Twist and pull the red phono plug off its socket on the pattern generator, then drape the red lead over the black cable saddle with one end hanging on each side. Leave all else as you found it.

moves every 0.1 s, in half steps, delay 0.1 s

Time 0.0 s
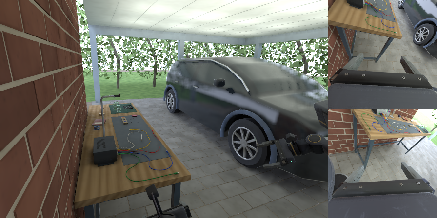C517 R626618441423551538515456589110e702581346 L502616354497556583594474520110e581591306

hold
R500498500 L500498500
R500490500e500492500 L500490500e500490500
R500482500e500480500 L500480500e500480500
R500474500e500470500 L500472500e500472500
R500464500e500464500 L500466500e500464500
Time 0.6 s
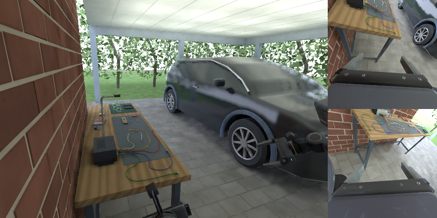C517 R626615440423551538515456589110e702578346 L502613354497556583594474520110e581588306

R502456502e500458500 L500456502e500458500
R502450502e500456500 L500450502e500456502
R500448500e500458500 L500448500e500456502
R500452500e500458500 L500452500e500458502
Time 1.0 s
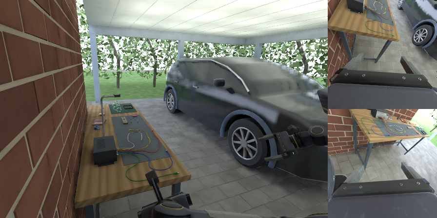C517 R627605441423551538515456589110e702569346 L502604354498556583594474520110e581579306

R500454500e500458500 L500454500e500458500
R500458502e500458500 L500458500e500458500
R500460500e500458500 L500460500e500458500
R500458500e500458500 L500460500e500458500
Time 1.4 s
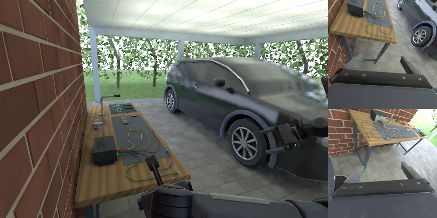C517 R626595441423551538515456589110e702560346 L502594354498556583594474520110e581570306

R500460500e500458500 L500460500e502460500
R500458500e500458500 L500456500e500458500
R500458500e500456500 L500458500e500458500
R500456500e500458500 L502458502e500458500
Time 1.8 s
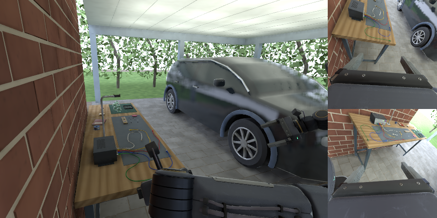C517 R626588440423551538515456589110e702553346 L502586354497556583594474520110e581563306

R500458502e500458500 L502458502e500458500
R500458502e500458500 L500456500e500458500
R500460500e500458500 L500458500e500458500
R500458500e500458500 L500458500e500458500
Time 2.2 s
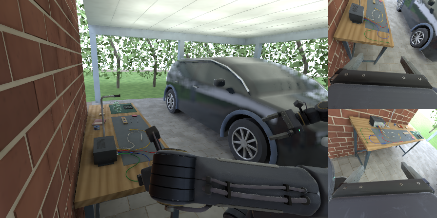C517 R626579441423551538515456589110e702544346 L502577354498556583594474520110e581554306

R500458500e500458500 L500460500e500458500
R500458500e500458500 L500458500e500458500
R500460500e500458500 L500458500e500458500
R502456502e500458500 L500456500e500458500
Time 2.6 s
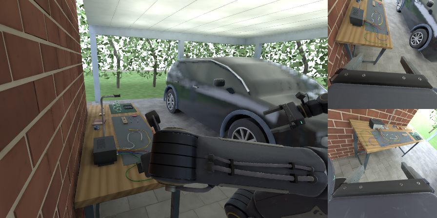C517 R626569440423551538515456589110e702533346 L502568354498556583594474520110e581543306

R502458502e500458500 L500458500e500458500
R500458500e500458500 L500460502e500458500
R500460500e500458500 L500460502e500460500
R500458500e500458500 L500458500e500460500
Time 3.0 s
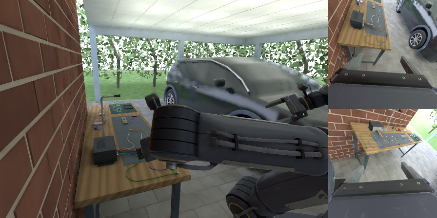C517 R626560440423551538515456589110e702524346 L502559354498556583594474520110e581534306

R500460500e500458500 L500458500e500460498
R500464500e500458500 L500464500e502460498
R500472500e500460502 L500472500e502462498
R500482500e500472502 L500480500e502474498
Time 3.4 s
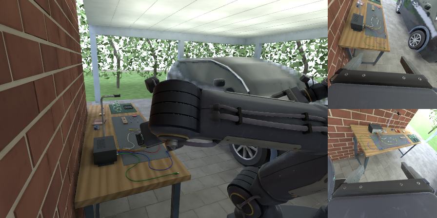C517 R627552441423551538515456589110e702515346 L502551354497556583594474520110e581525306

R500490500
L502496502
hold
hold
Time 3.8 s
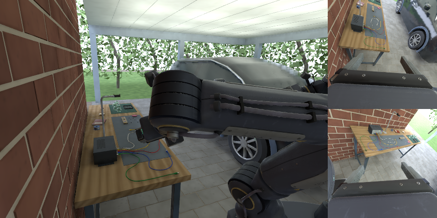C517 R626550440423551538515456589110e702514346 L502549354497556583594474520110e581524305

hold
hold
B502498504
B506494509
B509490515
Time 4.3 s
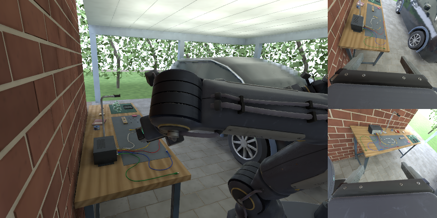C517 R626550441423551538514456589110e703514349 L502549354497556583594474521110e583524306

B513487521
B516484527
B520480533
B523477538
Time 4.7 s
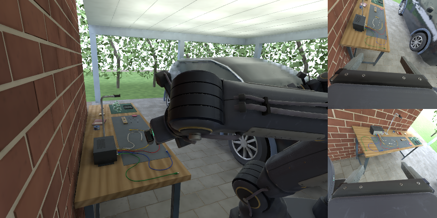C517 R625550447421551532508456589110e709514362 L508549352491556583593474527110e592524310

B527474544
B530471548
B534468554
B536466558
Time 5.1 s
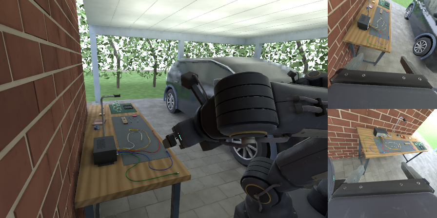C517 R622550459417551521496456590110e716514387 L518549349480556581588474539110e608524320

B539463564
B541461567
B544459569
B548456575
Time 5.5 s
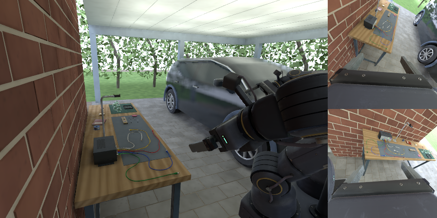C517 R616550473415551508482456588110e720514413 L532549348467556576581474553110e623524331

B549455578
B549455578
B552453581
B553452584
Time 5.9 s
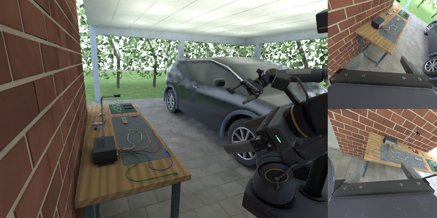C517 R604550491415551488462456581110e719514456 L550549349451556567566474570110e643524354

B554451586
B556450588
B556449588
B556450587
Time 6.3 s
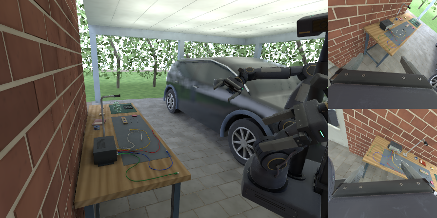C517 R584550508422551465441456567110e701514512 L572549357434556550544474586110e661524392

B556450588
B555451586
B554451585
B555450587
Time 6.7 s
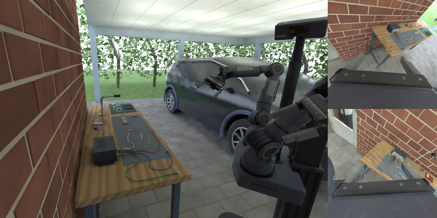C517 R562550518434551446425456550110e674514553 L589549369423556532520474594110e666524426

B552452583
B552453582
B549455578
B548457575
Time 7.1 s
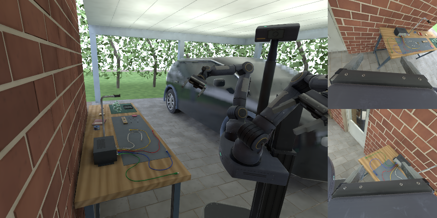C517 R539550523449551431415456530110e640514583 L602548385418556512497474597110e663524458

B546458572
B543460568
B541461567
B537465560
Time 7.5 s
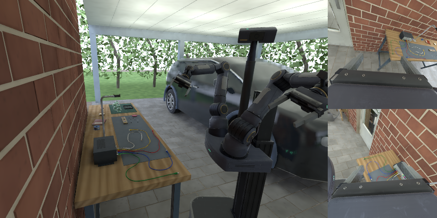C517 R519550521465551422411456511110e606514602 L610549400417556494476474594110e654524484

B534467555
B532469552
B529472548
B526475541
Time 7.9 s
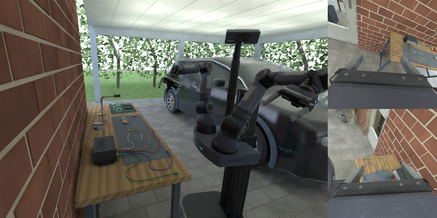C517 R506550518476551418410456498110e585514609 L613549411419556482463474589110e647524498

B522478536
B518482530
B515485525
B511489518
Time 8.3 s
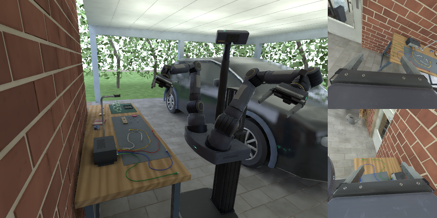C517 R495550514486551415411456488110e561514614 L614549421422556473453474584110e637524512

B508492513
B504496507
hold
hold
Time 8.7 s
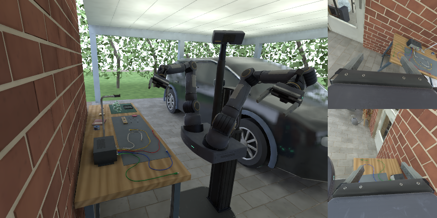C517 R492550513489551415411456485110e557514615 L614549423423556470450474583110e635524514

hold
R496502496
R489504489498504498500
R482508477498508498500
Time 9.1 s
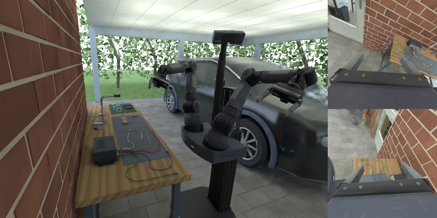C517 R492550512489551415411456485110e556514614 L615549423422556470450474583110e635524514

R473514466496512498500
R462520455494516497500
R454526450492520495500
R445534444491524493500
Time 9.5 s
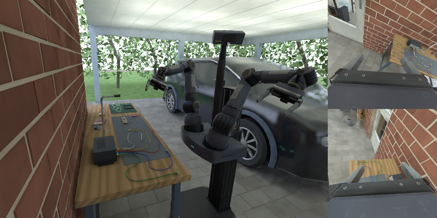C517 R487553506483549415410458494110e552512610 L615549423422556470450474583110e635524514

R439544443489530491500e440496457
R433554445489534489500e430504458
R428566454489538485500e422510458
R431574462489542483500e418518457
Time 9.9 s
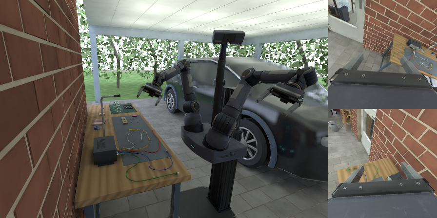C517 R474562494469545416408464515110e539512601 L615549423422556470450474583110e635524514

R432582474490544481500e415526463
R435590487490548479500e409534467
R442598503494550478500e410542473
R451596514496550478500e414550479
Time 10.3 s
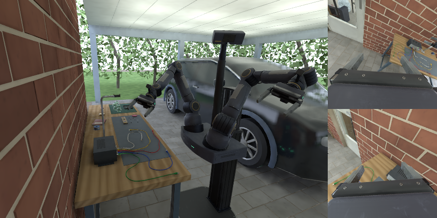C517 R458582488448545428415481550110e516519592 L615549423422556470450474583110e635524514

R460602527498550476500e416558485
R471596535500546476500e425558492
R481592542502544476500e431560496
R490584545504540478500e440560499
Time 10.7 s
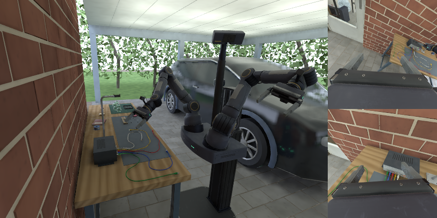C517 R451603494435555448435495576110e500531590 L615549423422556471450474583110e635524514

R500574544506536479500e448558502
R503562542507530481500e458552503
R507550538507526485500e466544505
R508536529505520490500e474534506
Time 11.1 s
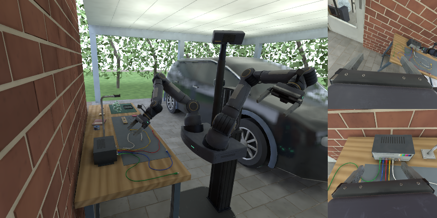C517 R450618503433566467456500590110e491542591 L615549423422556471450474583110e635524514

R508526521503514492500e482524503
R503512512502506496500e492512501
R502504504502502498500
hold
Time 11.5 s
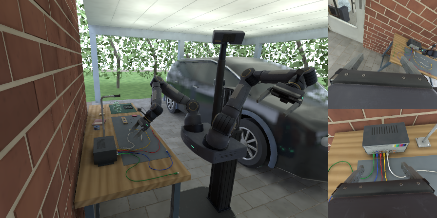C517 R451623507434570474464500593110e488546591 L615549423422556471450474583110e635524514

hold
hold
R498502500500500498460
R494504498502500494460
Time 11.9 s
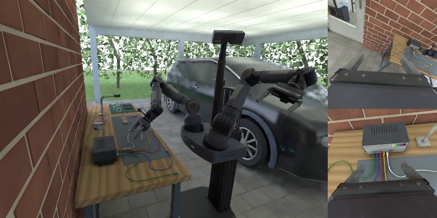C517 R451623506434571475464500593110e488546591 L615549423422556470450474583110e635524514

R490510495505500486460
R485514491508500479460
R481520490510500475460
R479522486512500471460
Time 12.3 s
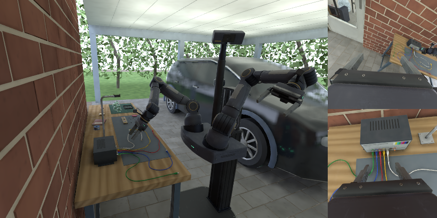C517 R448626505445581479464500593062e487548589 L615549423422556470450474583110e635524514

R477524484513500469460
R479524484513500469462
R479524486513500469500
R479522488511500469500
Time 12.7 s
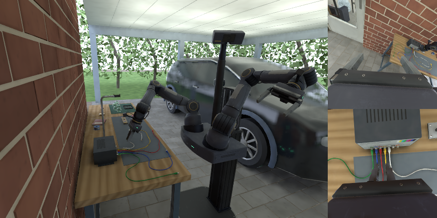C517 R443631501466593487464500593008e482556582 L615549423422556470450474583110e635524514

R481518490510500473500
R485514491508500477500
R491510493507500485500
R494506497503500492500
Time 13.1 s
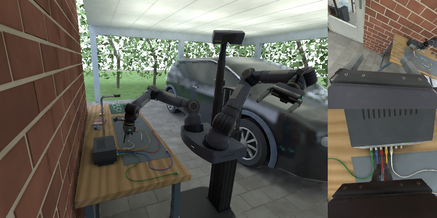C517 R440635499482598493464500593009e479564575 L614549423423556470450474583110e635524514

R498500498502500496500
hold
hold
hold
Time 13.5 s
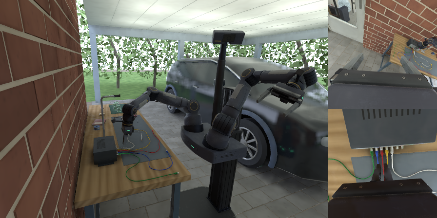C517 R439635499484599494464500593009e479564573 L615549423422556471450474583110e635524514

hold
hold
R500498504
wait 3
R500506500
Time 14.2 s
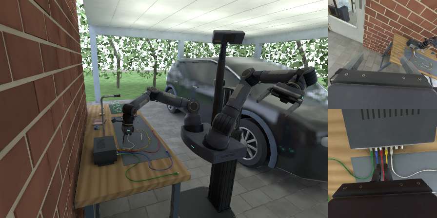C517 R439635499484599494464500593009e479564574 L615549423422556471450474583110e635524514

R496514498
R492524497
R490530497
R492532497
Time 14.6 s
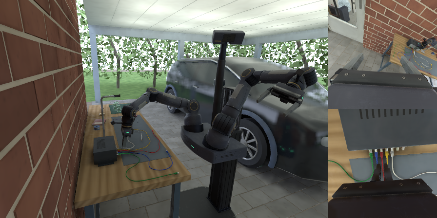C517 R437640498484599494464500593009e478567572 L615549423422556471450474583110e635524514

R492532497
R496530498
R498526500
R498522502
